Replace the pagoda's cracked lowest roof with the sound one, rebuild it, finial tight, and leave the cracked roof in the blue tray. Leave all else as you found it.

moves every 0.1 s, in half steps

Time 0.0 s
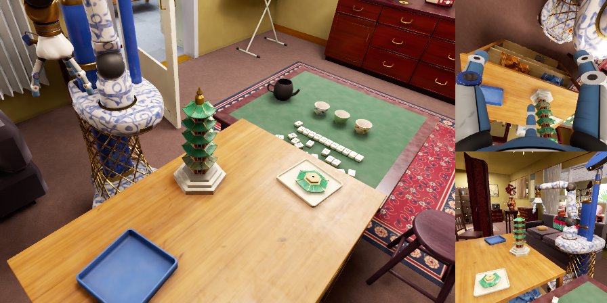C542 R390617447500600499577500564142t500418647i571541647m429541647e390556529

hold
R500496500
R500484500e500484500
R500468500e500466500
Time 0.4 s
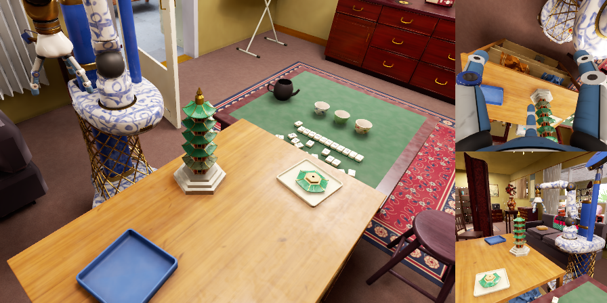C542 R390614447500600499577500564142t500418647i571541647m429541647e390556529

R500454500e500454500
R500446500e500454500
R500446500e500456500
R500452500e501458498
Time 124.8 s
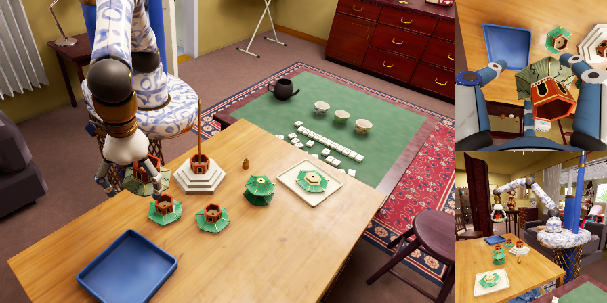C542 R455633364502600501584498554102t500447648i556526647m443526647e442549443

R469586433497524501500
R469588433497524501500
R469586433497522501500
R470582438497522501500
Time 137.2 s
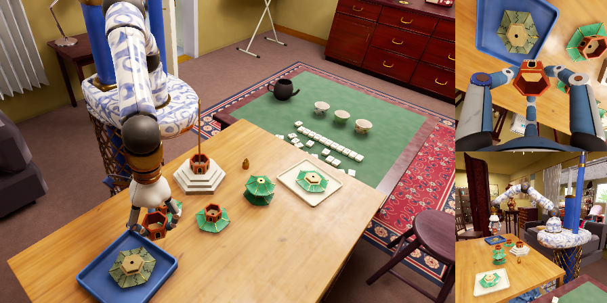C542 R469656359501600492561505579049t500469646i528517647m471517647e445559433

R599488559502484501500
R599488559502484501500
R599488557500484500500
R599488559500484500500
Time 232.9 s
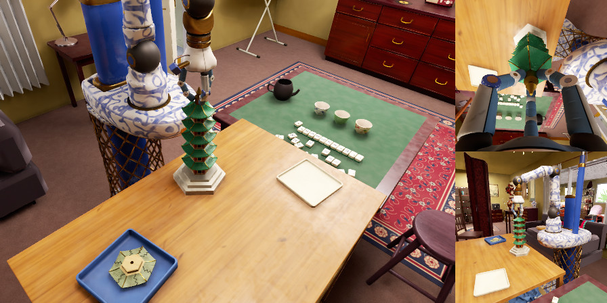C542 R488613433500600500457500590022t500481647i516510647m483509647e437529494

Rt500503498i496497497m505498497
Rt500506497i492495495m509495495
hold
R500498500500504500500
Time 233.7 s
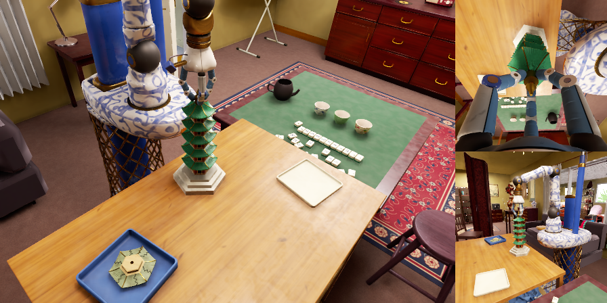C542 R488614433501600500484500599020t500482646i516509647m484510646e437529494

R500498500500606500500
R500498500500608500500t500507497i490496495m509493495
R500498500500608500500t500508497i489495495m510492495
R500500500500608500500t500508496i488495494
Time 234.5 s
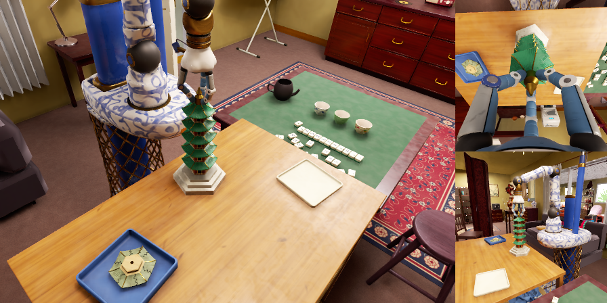C542 R488614433501600500598499518020t500482646i515509646m485509646e438529494

R500498500500608500500
R500498500500608500500
R500498500502608501500
R500498500500610500500
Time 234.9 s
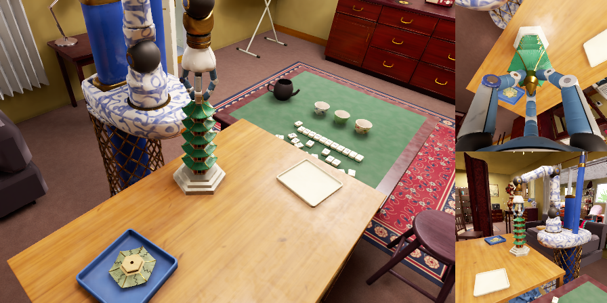C542 R488614433501600500583499444020t500482646i515509646m484509646e438529494

R500498500500610500500
R500498500500608500500
R500498500502608501500
R500498500500608500500
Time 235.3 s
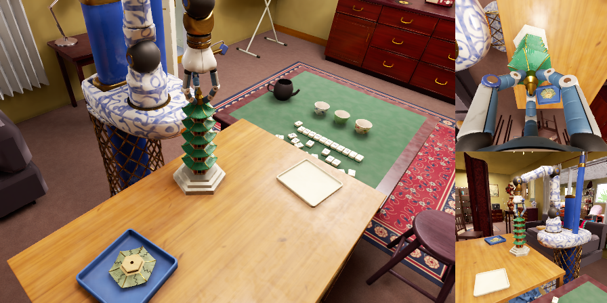C542 R488614433500600500519500402020t500482646i515509646m484509646e438529494

R500498500500608500500
R500498500500610500500
R500500500500608500500
R500498500500608500500
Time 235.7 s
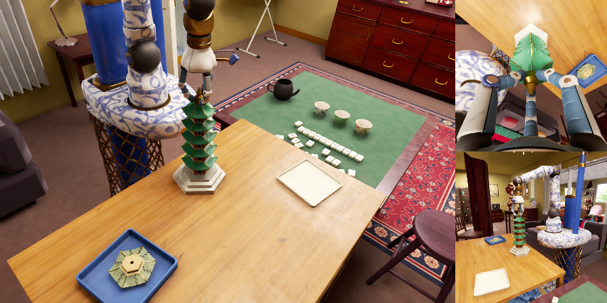C542 R488614433500600500445500417019t500482646i515509646m484509646e438529494

R500498500500610500500
R500498500500608500500
R500498500500608500500
R500498500498608499500
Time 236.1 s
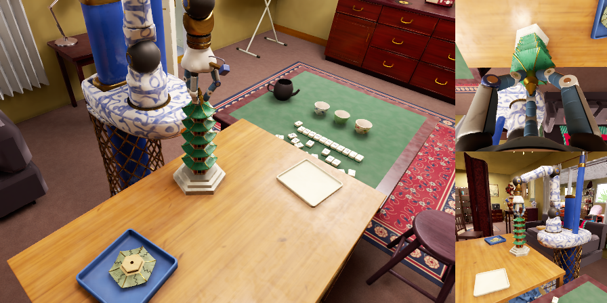C542 R488614433500600500402500480020t500482646i515509646m484509647e438529494

R500498500498608499500
R500498500500606500500
R500500500500586500500
R500498500500560500500
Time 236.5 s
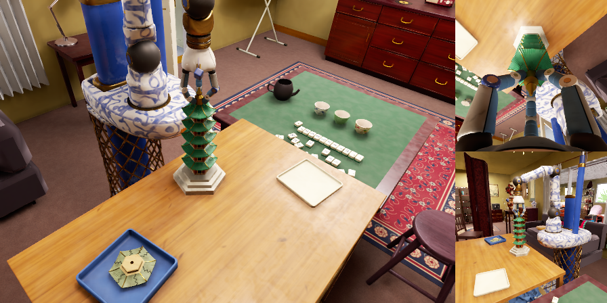C542 R488614433501600500413500549019t500482646i515509646m484509647e438529494

R500498500500532500500i490495495m510492494
hold
hold
hold
hold
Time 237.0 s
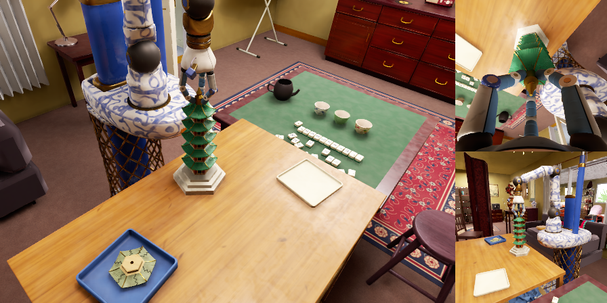C542 R488614433501600500421500561019t500482646i515508646m485509646e438529494

R501498498
hold
R501496498
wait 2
R501498498500498500500t500504499i494498498m505495498
R501498498500494500500t500499500i500499500m501500500
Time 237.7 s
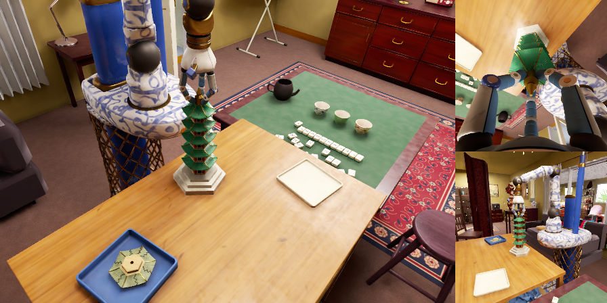C542 R488614433500600500420500560020t500482646i516509647m484509647e439529494

R501496498498480499500i501500500m499500500
R501498498498462499500t500498500i502500500m499501500
R502500501500432500500t500498499i502501499m499501499
R502500501500406500500t500497500i502501499m498501499
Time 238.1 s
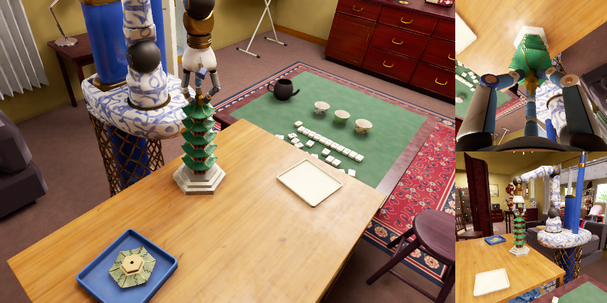C542 R488614433500600500404500528025t500480646i518510647m482510647e438529494

R500500500500394500500t500496500i504503499m496503499
R498500499500392500500t500496501i504503500m496502500
R500500500500392500500
R500500500500392500500
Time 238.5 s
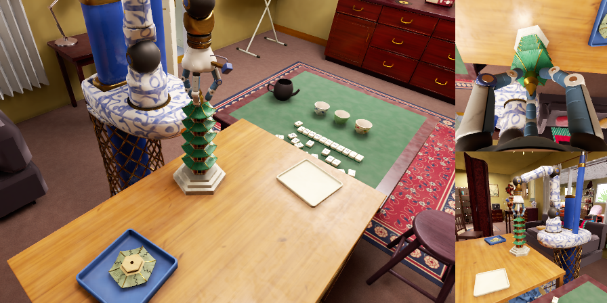C542 R488614433500600500412500452034t500476647i522512646m478512646e438529494

R500498500500392500500t500499500
R500498500500390500500
R500500500500392500500
R499500502500392500500
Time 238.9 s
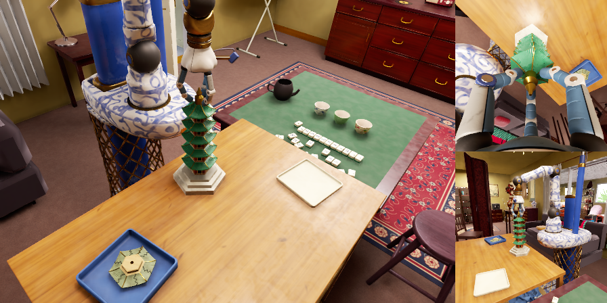C542 R488614433500600500470500404035t500475647i522513646m478512646e438529494

R498500499500392500500
R498500499500390500500
R500500500500392500500
R502500501500390500500
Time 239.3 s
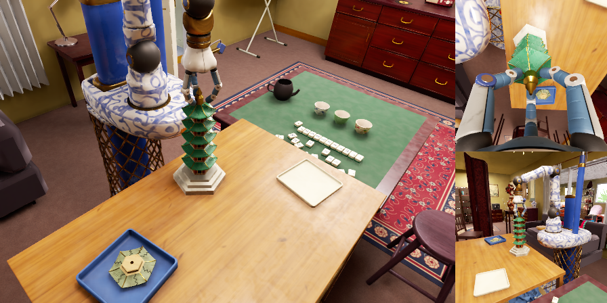C542 R488614433501600500546499411035t500475647i522513646m478512646e438529494

R500500500500390500500
R500500500500392500500
R500498500500392500500
R500498500500390500500
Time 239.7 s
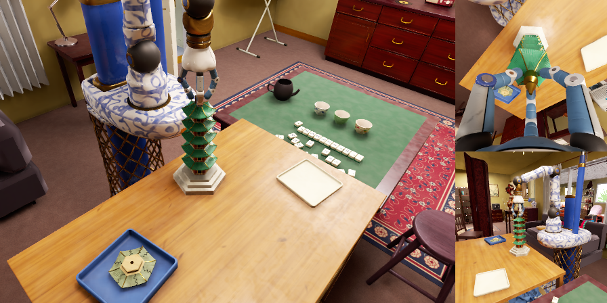C542 R488614433501600500595499470035t500475647i522513646m478512646e438529494

R500500500500390500500
R500500500500392500500
R500500500500392500500
R500500500500392500500
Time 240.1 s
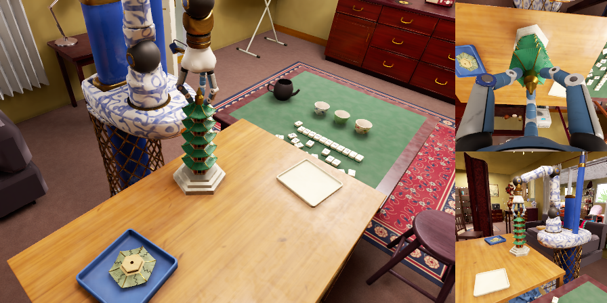C542 R488614433501600500589499546035t500475647i522513646m478512646e438529494

R500500500500392500500
R500500500498394499500
R500500500498392499500
R500498500500392500500
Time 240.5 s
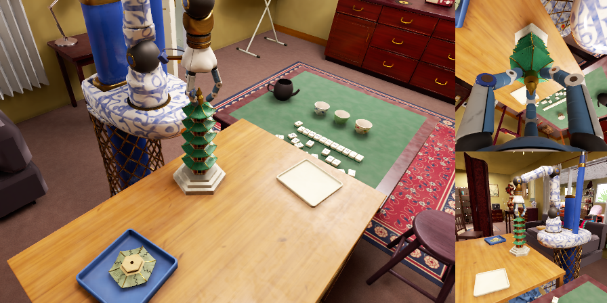C542 R488614433501600500531500595035t500475647i522513646m478512646e437529494

R500498500500392500500
R502500501500396500500t500503500i498499500m502499500
R501500503500416500500t500505500i497498500m504498500
R500500500500442500500t500505500i496498500
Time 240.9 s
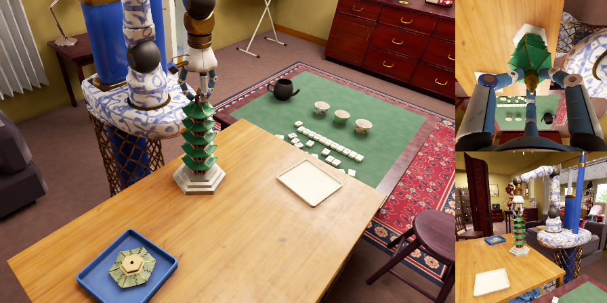C542 R488614434500600500466500594029t500478647i520512646m480511646e438529493

R498500499498470499500t500505500i496498500m504498500
R500500500498488499500t500505500i496498500m504498500
R500498500500496500500t500505500i496498500m504498500
Rt500500499i501500500m504498500
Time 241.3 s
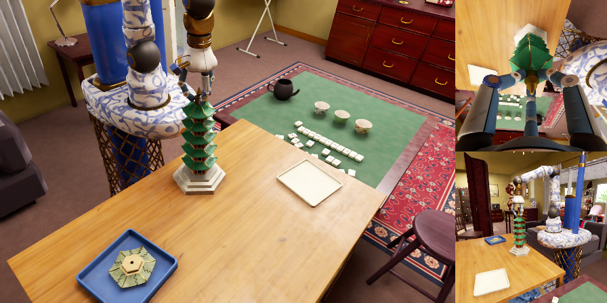C542 R488614433501600500457500590022t500482647i517511647m484510647e437529494

Rt500502499i499499500m501500500
Rt500505498i495496498m504497498
Rt500508497i491494496m507495496
Ri492495496m506496496
R500500500500512500500t500510496i489493494m510494494
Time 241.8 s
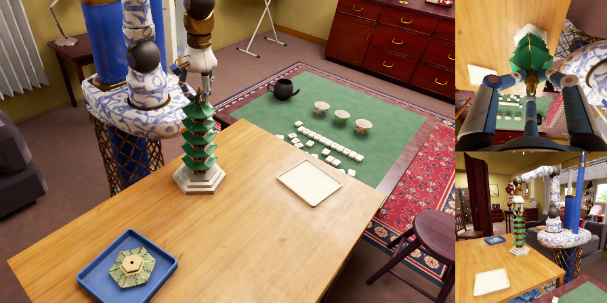C542 R488614433500600500458500591020t500483647i517510647m485509646e437529493

R500500500500530500500t500512495i486492493m513492493
R500500500500556500500
R500498500500584500500i485493492
R499498497500602500500m512491493
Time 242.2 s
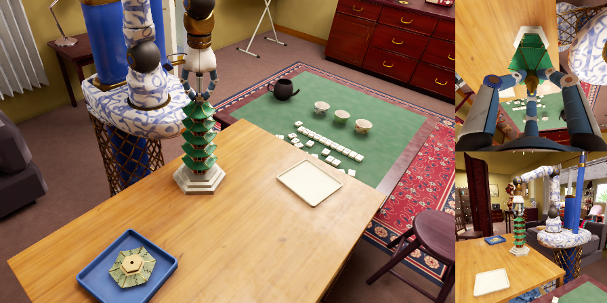C542 R488614433501600500503500600020t500483647i517509646m486509646e438529493

R499498497500610500500
R498498499500612500500
R498498499500610500500
R498498499500610500500
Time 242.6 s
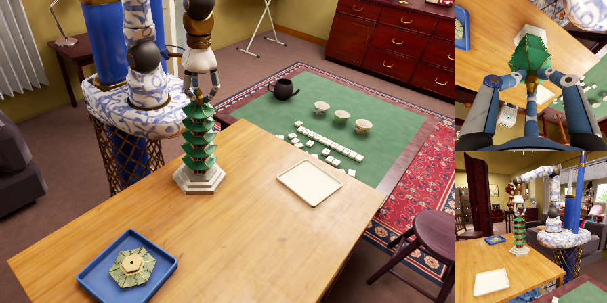C542 R488614433501600500566500575019t500483647i517509646m486510646e438529494

R498498499500612500500
R498498499500610500500
R497500501500612500500i484494492m511490493
R499500502500612500500
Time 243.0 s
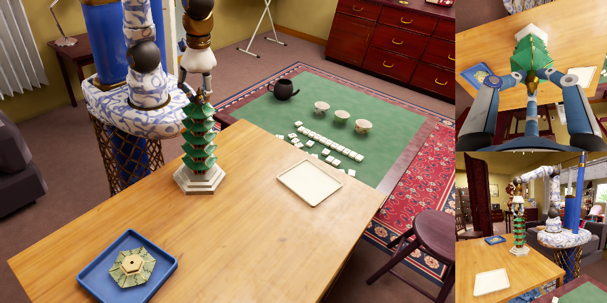C542 R488614433501600500600499496019t500484647i517509646m486510646e438529494

R499498502500612500500
R499498502500610500500
R499498502500610500500i483496493m510488493
R499498502500612500500
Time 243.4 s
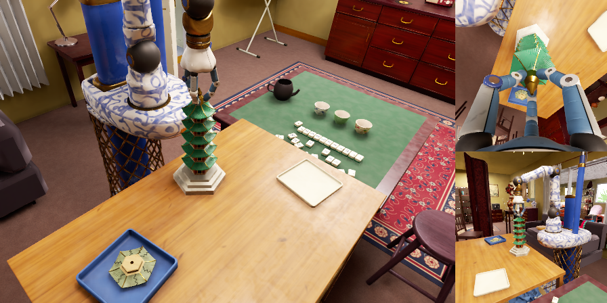C542 R487614433500600500567500426019t500483647i517509646m486510646e438529494

R499498502500612500500
R499498502500612500500
R501498503500610500500
R501498503500610500500
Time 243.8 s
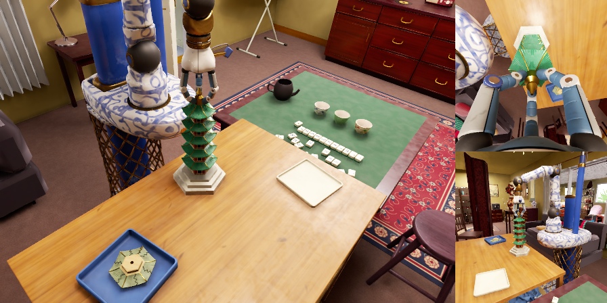C542 R488614434500600500494500400019t500483647i517509646m486510646e438529494

R502498501500612500500t500513494i482494491m512486492
R502498501500598500500t501515492i480493489m513485490
R502498501500574500500t501516491i478492488m515483488
R502498501501546498500m515483489
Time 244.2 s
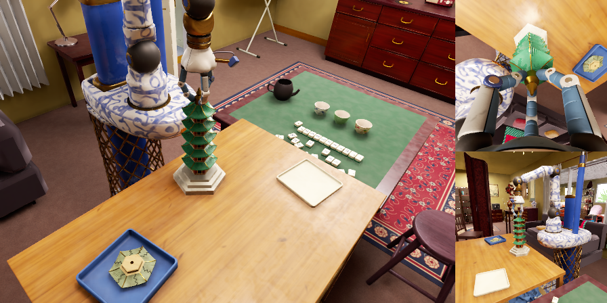C542 R488614434500600500437500422018t500484646i516509646m486510646e438529494

R502498501501522498500t501516492i478493489
hold
hold
R500498500500510500500t501517491i476492487m516482487
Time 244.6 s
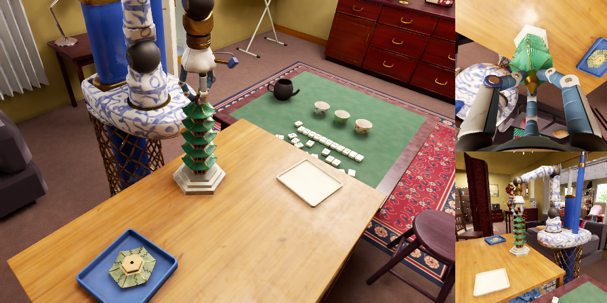C542 R488614434501600500433501426018t500484646i516509646m486510646e438529494

R502500501500520500500t501518490i475491486m518481486
R502500501500524500500t501519490
R502500501500524500500t501518490
R502500501500524500500
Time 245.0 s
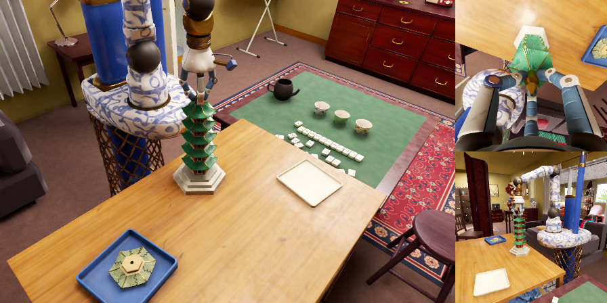C542 R488614434501600500422500438018t500484646i516509646m486510646e438529494

R502500501500526500500
R502500501500526500500t501518490i475491485m518480485
R502500501500524500500
R502502501500524500500
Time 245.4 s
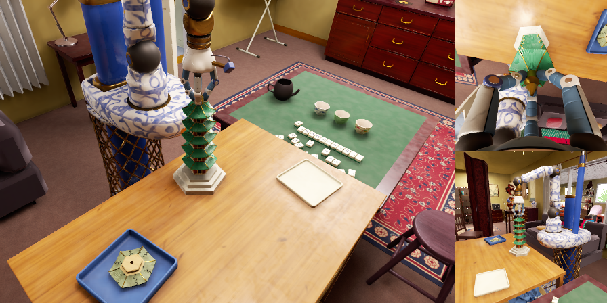C542 R488614434500600500412500452018t500484646i516509646m486510645e438529494

R502502501500526500500
R502502501500526500500
R502502501500526500500
R502502501500524500500t501518491i475491486m517479486
